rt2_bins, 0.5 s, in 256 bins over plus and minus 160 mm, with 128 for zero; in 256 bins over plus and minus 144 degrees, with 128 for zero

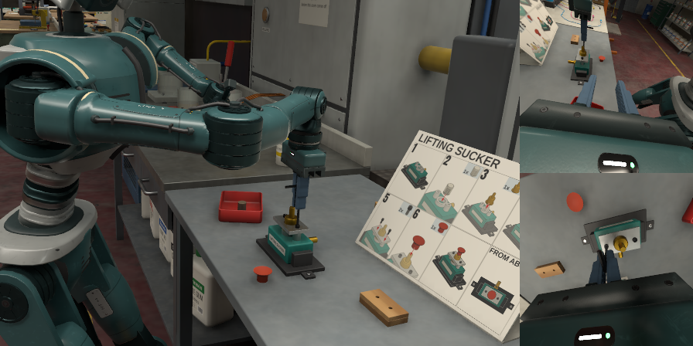R 479 6 140, -1 1 -100, -41 91 1, 4. L 309 244 200, 25 -90 -35, -96 -27 0, 36. Base. Camera 417 -1061 547, -2 95 -31, 100 4 5

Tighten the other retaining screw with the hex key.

0 128 129 127 127 128 74 255 128 128 128 128 128 128 172 128 128 128
